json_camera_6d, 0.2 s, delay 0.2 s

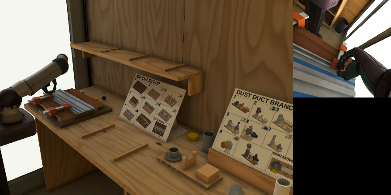R -662 -42 2021, 1 93 37, -80 23 -56, 26, tips 15 25 124, 24 66 126, 6 67 125, -10 40 64, -22 40 58. Base. Camera 811, -1 -93 -37
{"arm": {"position": [-0.662, -0.042, 2.021], "rotation": [0.605, 0.292, -0.741, -0.797, 0.228, -0.560], "gripper": 0.026, "thumb": [0.015, 0.025, 0.124], "index": [0.024, 0.066, 0.126], "middle": [0.006, 0.067, 0.125], "ring": [-0.010, 0.040, 0.064], "little": [-0.022, 0.040, 0.058]}, "base": [0.000, 0.000, 0.000]}

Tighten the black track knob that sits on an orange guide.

{"arm": {"position": [-0.661, -0.043, 2.021], "rotation": [0.027, 0.376, -0.926, -1.000, 0.014, -0.024], "gripper": 0.011, "thumb": [0.015, 0.029, 0.124], "index": [0.024, 0.063, 0.125], "middle": [0.006, 0.066, 0.125], "ring": [-0.010, 0.041, 0.062], "little": [-0.021, 0.040, 0.056]}, "base": [0.000, 0.000, 0.000]}
